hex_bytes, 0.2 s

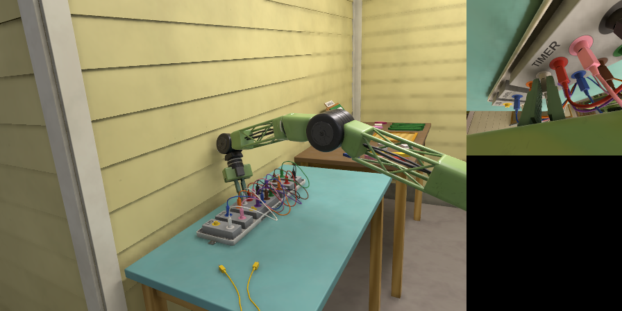R -1 528 1272, 16 86 -48, 95 1 33, 11. Base. Camera 1400, -2 26 97, 100 8 0

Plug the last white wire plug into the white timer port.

800800800800800800CCE800800800
